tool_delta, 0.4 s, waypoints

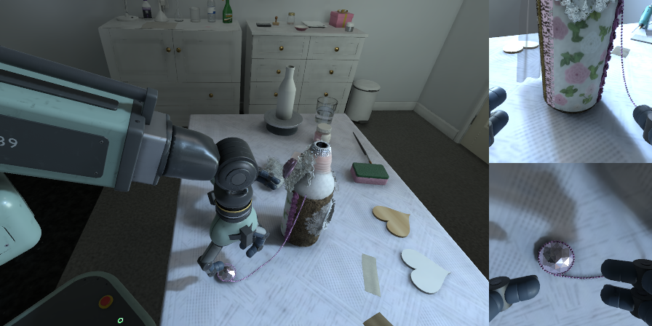R -2 480 311, 2 100 1, 81 -2 59, 47, tips 0 -33 129, 12 32 130, -12 32 130. L 64 460 468, 85 30 -43, -45 0 -90, 113, tips 0 66 145, 12 -64 146, -12 -64 146. Camera 1274, 2 60 80, 100 -4 0

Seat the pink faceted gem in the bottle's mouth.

R504487517500500500501t500500500i500500500m500500500 L500502553498491501487t500491501i500507501m500507501
